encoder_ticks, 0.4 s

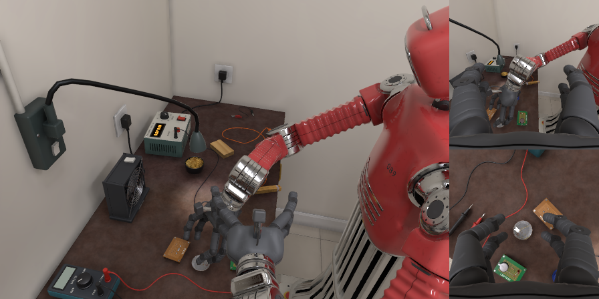R joints 64 -6 -67 86 -146 86 -54, 531 201 838, 40 32 -86, 63 -77 0, 62, tips 18 -39 147, 18 39 146, -18 39 146, -18 -39 146. L joints 27 33 24 116 -60 94 -124, 414 255 1089, 14 -98 -10, -99 -14 1, 126, tips 18 74 147, 18 -74 147, -18 -74 147, -18 74 147. Torso joints 355. Camera 410 706 1553, 12 -78 -61, -98 -19 6
2773,1979,1287,3028,387,3022,1438,62,18,-39,147,18,39,146,-18,39,146,-18,-39,146,2353,2428,2320,3369,1367,3114,632,126,18,74,147,18,-74,147,-18,-74,147,-18,74,147,355

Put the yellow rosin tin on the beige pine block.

2784,1972,1254,2992,396,2976,1451,63,18,-39,147,18,39,147,-18,39,147,-18,-39,147,2352,2428,2320,3369,1367,3114,631,126,18,74,147,18,-74,147,-18,-74,147,-18,74,147,355
